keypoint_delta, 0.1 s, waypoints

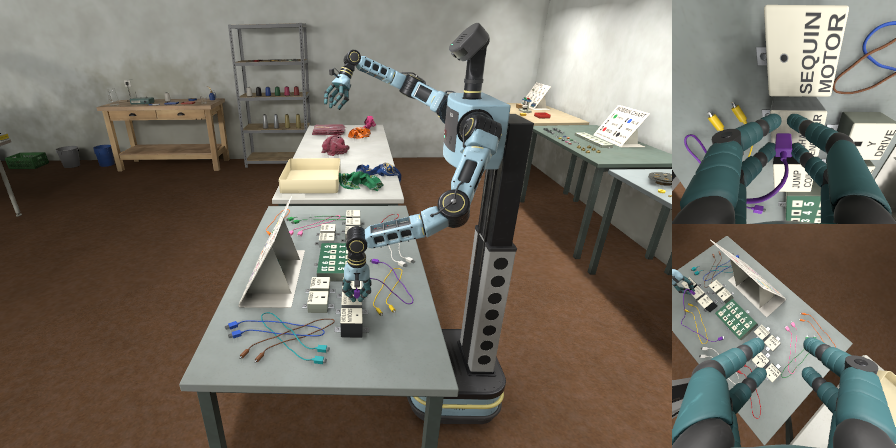R -20 294 1900, -41 83 -38, -68 0 74, 40, tips 19 -28 131, 19 28 131, -19 28 131, -19 -28 131. L 53 800 1140, 1 99 12, -100 0 5, 5, tips 19 11 131, 19 -10 131, -19 -15 132, -19 14 132. Base. Camera 888, -1 43 90, 100 2 0

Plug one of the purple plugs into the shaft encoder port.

R499500499503501498496500504t500499500i500500501m500500501r500500501 L500498499505500499496500500i500500500m500538476r500461475 B499500500
